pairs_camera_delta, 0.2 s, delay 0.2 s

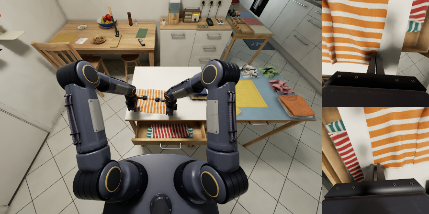R 62 47 857, 1 52 85, 14 -84 52, 8. L -189 22 874, 0 55 84, -6 84 -54, 2. Base. Head 0 56. Camera 1572, 0 -56 -83

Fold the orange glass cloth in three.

R: position x=+2 y=-3 z=+5 rotation rx=-0.1 ry=+0.1 rz=+0.0 grip=-1 | L: position x=+0 y=-3 z=+5 rotation rx=-0.1 ry=+0.0 rz=-0.1 grip=-1 | base forward=+0 left=+0 turn_left=+0.0
